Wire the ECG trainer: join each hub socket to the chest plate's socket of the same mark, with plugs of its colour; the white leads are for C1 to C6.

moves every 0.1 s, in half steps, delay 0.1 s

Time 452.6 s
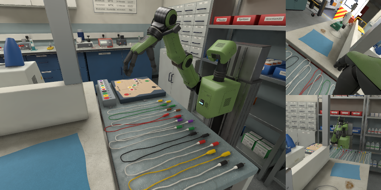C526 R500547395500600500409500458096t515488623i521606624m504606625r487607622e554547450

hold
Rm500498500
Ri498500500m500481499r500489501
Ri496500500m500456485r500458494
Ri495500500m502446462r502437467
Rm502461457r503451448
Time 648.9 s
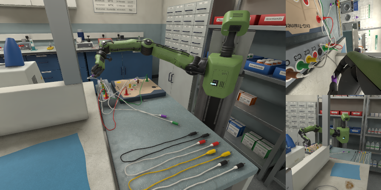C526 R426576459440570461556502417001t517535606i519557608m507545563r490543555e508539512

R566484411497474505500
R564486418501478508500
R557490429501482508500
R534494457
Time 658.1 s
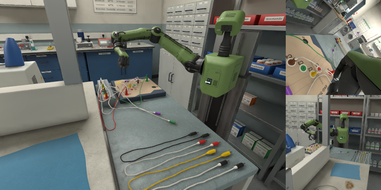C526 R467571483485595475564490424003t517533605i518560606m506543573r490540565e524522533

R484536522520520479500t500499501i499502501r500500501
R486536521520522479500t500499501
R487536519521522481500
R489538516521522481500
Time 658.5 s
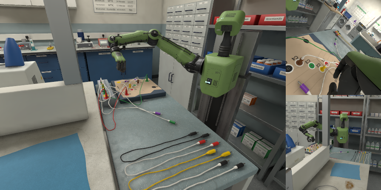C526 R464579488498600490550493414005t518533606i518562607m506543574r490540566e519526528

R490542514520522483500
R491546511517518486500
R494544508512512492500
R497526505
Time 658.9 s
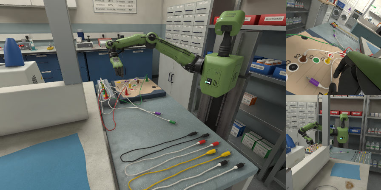C526 R463588491509600503537499407005t518532606i518562607m506543574r490540566e515530524

R498508501502502499500
R500500500
hold
R502502499
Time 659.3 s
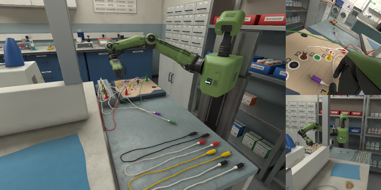C526 R463590492510599504536500407005t518532606i518562607m506543574r490540566e515532523

R512512505502500493500
R520524508504500486500
R520532508504500486500
R514532504505502490500
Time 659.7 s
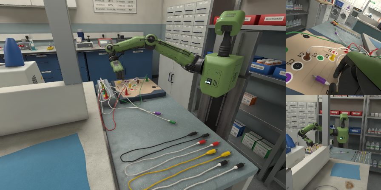C526 R465594493516598506536500407005t518532606i518562607m506543574r490540566e514533523

R509528501
R504520501501500497500
R503512501
hold
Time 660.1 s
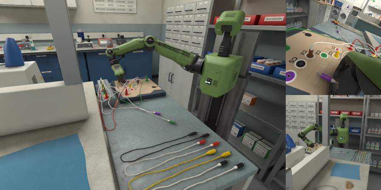C526 R467599494520598508535500406005t518532606i518562607m506543574r490540566e513535523

hold
Rt500504500i501496500
Rt500505500
Ri501495500
Ri500496500
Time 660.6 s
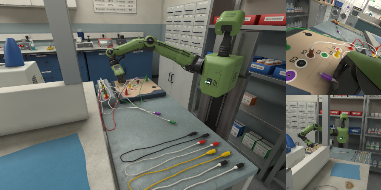C526 R467599494520598508535500406000t518536606i519559607m506543574r490540566e513535523

Ri500496500
Rt500497500i499500500
Rt500503498i501495498m500500499r500500499
Rt501509495i502490495m500500497r500500497
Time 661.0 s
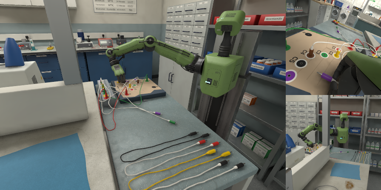C526 R467599494520598508535500406000t518536606i519556608m506543574r490540566e513535523

Rt502513493i503487492m500500497
Rt501508496i501492496m500500497r500500497
R500496500t501505498i501495498m500500497r500500497
R497478499m500500497r500500497
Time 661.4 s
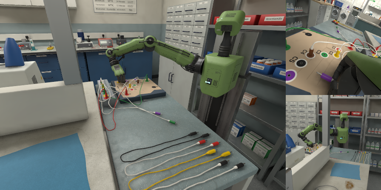C526 R467599494520598508535500406000t518537605i519553607m507543570r490540563e513535523

R492458496499500503500m500500497r500500497
R484438495494502513500t500506497m500500497r500501497
R474426492486504521500
R465422490482506529500i501494497m500500497r500501498
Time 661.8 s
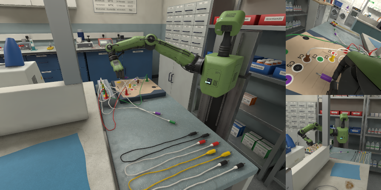C526 R464590493515599504534499406000t518537606i519554607m507543566r490541559e514533523

R461428490481506533500
R456436487485508537500
R451442486486508536500t501506497m500501499r500501499
R449448487488510535500
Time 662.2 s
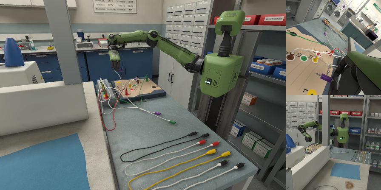C526 R455575490490599492530496405000t517537606i519553607m507543564r490542557e518527527

R448454488491512537500
R446464488491512537500
R444474491491512537500
R444486497488512535500t501507497m500501500r500501499
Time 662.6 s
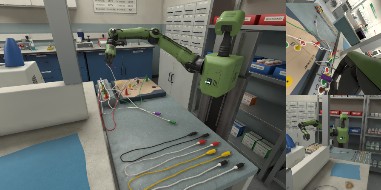C526 R443566487464592488524496403000t517537606i519553607m507544563r490542556e521523529

R446494503488512535500t501506497
R447498507488512535500t501507497i501493497
R450502508490514535500t501506497i501494497
R450508508493516536500t501507496i501493496
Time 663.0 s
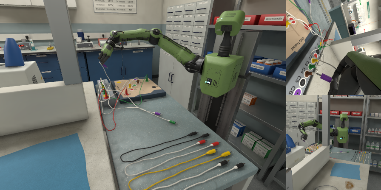C526 R430564488440579485516494401000t517537606i519553608m507545563r490543555e522524534

R453516509495518535500t501507497i501494497
R461528509494518533500i501493496
R471538507495518531500i501494497
R483546506498516526500
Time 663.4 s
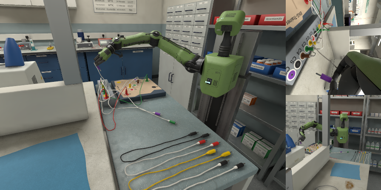C526 R421568490422561491505492400000t517537606i519553608m507545563r490543555e523529540

R492546502501512516500
R500530500501506508500
hold
hold
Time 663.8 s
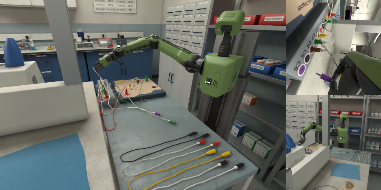C526 R419575491415553497499492400000t517537606i519553608m507545563r490543555e523534545

hold
hold
hold
R502516499502500499500
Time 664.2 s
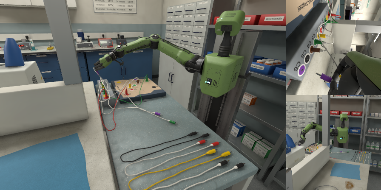C526 R419575491415553497499492400000t517537606i519553608m507545563r490543555e523534546

R504530499502502499500
R503534501502504499500
R501524502500504500500
R502518499500504500500
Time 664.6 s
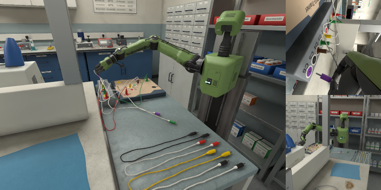C526 R419581491415553499497493400000t517537606i519553608m507545563r490543555e523536546

R502512499500504500500
R500508500
R500506500500502500500
R500506500500502500500
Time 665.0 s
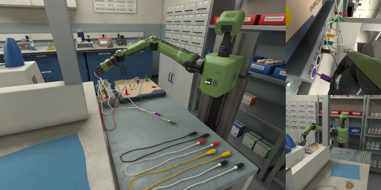C526 R420583491415553501495493400000t517537606i519553608m507545563r490543555e523537547

R500506500500504500500
R500506500
R500506500
R500504500500502500500
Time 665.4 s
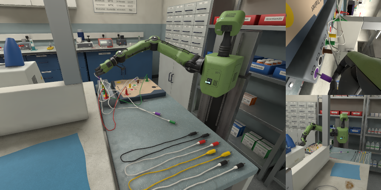C526 R420585491415553502493493400000t517538606i519553608m507545563r490543555e522538546

hold
R504502499500498500500t501508496i501493496
R506502498500494500500t502509495i502491495
R508502499500490500500t502510494i502490494
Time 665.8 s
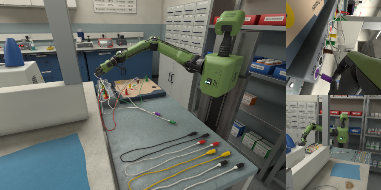C526 R420585491415553502493493400000t517538606i519553608m507545563r490543555e522538547

R511500501500488500500t502512493i502489493
R513502500500484500500t502513493i501487492
R515504499500482500500t503514492i502486491
R516506499499482498500
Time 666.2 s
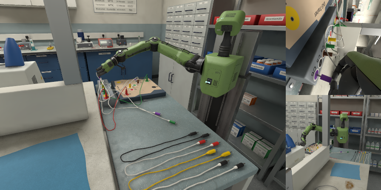C526 R422584491415552494502493400000t517538606i520553608m507545563r490543555e523539549

R516506499499482498500t503515491
hold
hold
hold
